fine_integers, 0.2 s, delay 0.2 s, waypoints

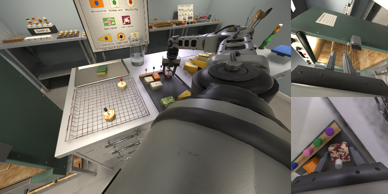R 310 -645 35, 0 0 -100, -86 -51 0, 59. L 398 215 140, 100 0 0, 0 0 -100, 22. Base. Head -54 48. Camera 87 -64 442, 40 -54 -74, -80 -59 0
31014,-64470,3511,27252,-15581,-2,5950,39795,21497,14022,-12087,12108,-12144,2206,0,0,0,-9341,8329

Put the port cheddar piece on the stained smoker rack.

30957,-64392,4076,27227,-15682,-25,4897,39866,21412,13985,-12094,12104,-12124,2206,-7,2,1,-9338,8327
